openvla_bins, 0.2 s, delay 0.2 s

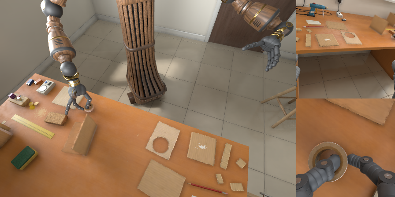R -375 52 887, 14 88 46, -94 26 -20, 6, tips 0 -15 145, 23 93 137, 0 9 146, -23 93 137. L 541 -204 748, -71 67 -19, -70 -67 25, 126, tips 0 76 145, 23 -74 147, 0 -74 147, -23 -74 147. Camera 1545, -3 -55 -84

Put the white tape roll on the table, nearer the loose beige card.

128 129 129 128 128 128 0 128 128 128 128 128 128 128 128 128 128 128 128 128 128 128 128 128 128 255 128 128 128 128 128 128 128 128 128 128 128 128
